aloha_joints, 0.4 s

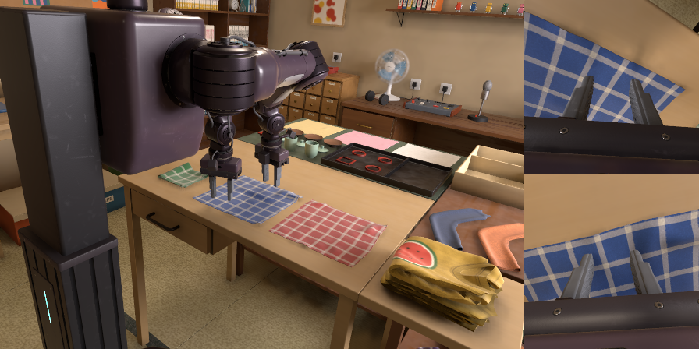R joints 92 -3 -124 61 -58 11 -14, 568 10 817, 11 0 -99, -13 -99 -1, 41. L joints 101 11 -127 113 -56 -8 31, 369 48 819, 10 3 -99, -40 92 -1, 41. Torso joints 729. Base. Camera -388 -655 1332, 74 55 -39, 61 -79 6
[1.758, 0.189, -2.221, 1.965, -0.981, -0.145, 0.547, 0.37, 1.603, -0.061, -2.170, 1.059, -1.006, 0.198, -0.240, 0.37, 0.729, 0.000, 0.000, 0.000]

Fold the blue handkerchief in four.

[1.778, 0.109, -2.249, 1.964, -0.925, -0.154, 0.325, 0.37, 1.595, -0.116, -2.206, 0.992, -0.977, 0.236, -0.342, 0.37, 0.728, 0.000, 0.000, 0.000]
